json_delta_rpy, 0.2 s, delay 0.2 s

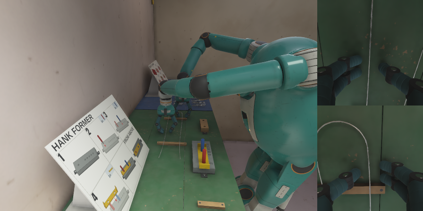R 428 -260 19, 0 0 -100, -100 -4 0, 30, tips 0 -24 145, 12 23 147, -12 23 146. L 508 -38 18, 0 1 -100, -100 -2 0, 26, tips 0 22 145, 12 -21 147, -12 -21 147. Base. Camera 404 908 494, 14 -93 -33, -99 -14 -3

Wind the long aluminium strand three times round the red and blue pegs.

{"right": {"position": {"x": 0.0, "y": 0.1, "z": 1.8}}}
